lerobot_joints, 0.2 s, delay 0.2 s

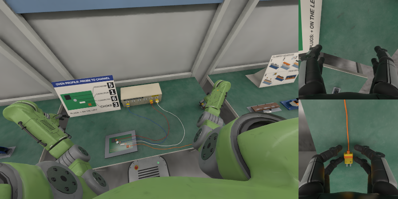R joints 45 29 15 53 139 120 3, 457 -572 19, 0 0 -100, -2 100 0, 28, tips 19 -22 147, 18 23 147, -18 23 147, -18 -23 147. L joints 42 -4 57 65 114 159 86, 419 476 137, 5 -3 -100, -96 -27 -4, 126, tips 18 74 147, 18 -74 147, -18 -74 147, -18 74 147. Torso joints 779. Base. Head -11 55. Camera 105 -14 765, 56 -11 -82, -18 -98 0
{"right_j1.pos": 44.9, "right_j2.pos": 28.8, "right_j3.pos": 15.0, "right_j4.pos": 52.9, "right_j5.pos": 139.4, "right_j6.pos": 119.6, "right_j7.pos": 3.4, "right_grip.pos": 22, "right_thumb_x.pos": 18.7, "right_thumb_y.pos": -21.7, "right_thumb_z.pos": 146.8, "right_index_x.pos": 18.4, "right_index_y.pos": 22.6, "right_index_z.pos": 147.0, "right_middle_x.pos": -18.4, "right_middle_y.pos": 23.3, "right_middle_z.pos": 146.8, "right_ring_x.pos": -18.4, "right_ring_y.pos": -22.7, "right_ring_z.pos": 146.8, "left_j1.pos": 41.7, "left_j2.pos": -3.7, "left_j3.pos": 57.1, "left_j4.pos": 64.6, "left_j5.pos": 114.1, "left_j6.pos": 159.2, "left_j7.pos": 86.1, "left_grip.pos": 100, "left_thumb_x.pos": 18.4, "left_thumb_y.pos": 74.0, "left_thumb_z.pos": 146.6, "left_index_x.pos": 18.4, "left_index_y.pos": -74.1, "left_index_z.pos": 146.5, "left_middle_x.pos": -18.4, "left_middle_y.pos": -74.1, "left_middle_z.pos": 146.5, "left_ring_x.pos": -18.4, "left_ring_y.pos": 74.1, "left_ring_z.pos": 146.5, "t1.pos": 779.4, "forward.pos": 0.0, "left.pos": 0.0, "turn_left.pos": 0.0, "pan.pos": -10.6, "tilt.pos": 55.0}

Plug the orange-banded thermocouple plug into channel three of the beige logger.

{"right_j1.pos": 44.9, "right_j2.pos": 28.8, "right_j3.pos": 14.8, "right_j4.pos": 52.9, "right_j5.pos": 139.5, "right_j6.pos": 119.0, "right_j7.pos": 3.7, "right_grip.pos": 10, "right_thumb_x.pos": 18.7, "right_thumb_y.pos": -13.7, "right_thumb_z.pos": 146.8, "right_index_x.pos": 18.4, "right_index_y.pos": 13.6, "right_index_z.pos": 147.0, "right_middle_x.pos": -18.4, "right_middle_y.pos": 15.8, "right_middle_z.pos": 146.8, "right_ring_x.pos": -18.4, "right_ring_y.pos": -13.9, "right_ring_z.pos": 146.9, "left_j1.pos": 41.6, "left_j2.pos": -3.7, "left_j3.pos": 57.1, "left_j4.pos": 64.6, "left_j5.pos": 114.1, "left_j6.pos": 159.2, "left_j7.pos": 86.1, "left_grip.pos": 100, "left_thumb_x.pos": 18.4, "left_thumb_y.pos": 74.0, "left_thumb_z.pos": 146.6, "left_index_x.pos": 18.4, "left_index_y.pos": -74.1, "left_index_z.pos": 146.5, "left_middle_x.pos": -18.4, "left_middle_y.pos": -74.1, "left_middle_z.pos": 146.5, "left_ring_x.pos": -18.4, "left_ring_y.pos": 74.1, "left_ring_z.pos": 146.5, "t1.pos": 779.4, "forward.pos": -0.1, "left.pos": 0.1, "turn_left.pos": 0.0, "pan.pos": -10.6, "tilt.pos": 55.0}
